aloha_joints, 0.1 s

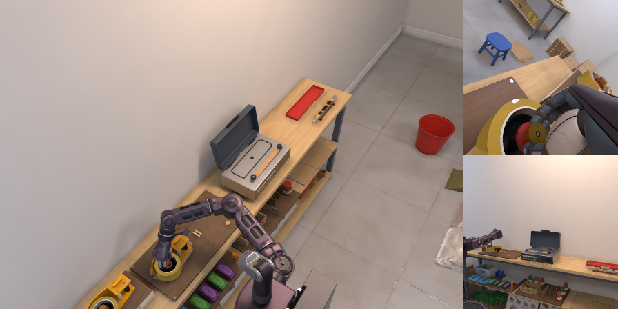R joints 102 26 -102 79 133 -66 -61, 506 1 863, 0 -1 -100, -24 97 -1, 20, tips 13 20 104, 20 53 104, 5 54 105, -8 34 51, -18 34 46. Torso joints 490. Base. Camera -246 536 2390, 41 -56 -72, -82 -56 -3
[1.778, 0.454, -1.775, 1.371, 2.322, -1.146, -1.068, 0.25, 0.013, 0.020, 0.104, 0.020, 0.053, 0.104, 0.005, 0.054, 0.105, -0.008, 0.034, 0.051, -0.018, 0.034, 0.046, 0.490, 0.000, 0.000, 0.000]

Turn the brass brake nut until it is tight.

[1.900, 0.537, -1.933, 1.619, 2.156, -0.792, -0.532, 0.06, 0.014, 0.032, 0.101, 0.019, 0.048, 0.103, 0.005, 0.047, 0.102, -0.008, 0.034, 0.050, -0.017, 0.034, 0.045, 0.491, 0.000, 0.000, 0.000]
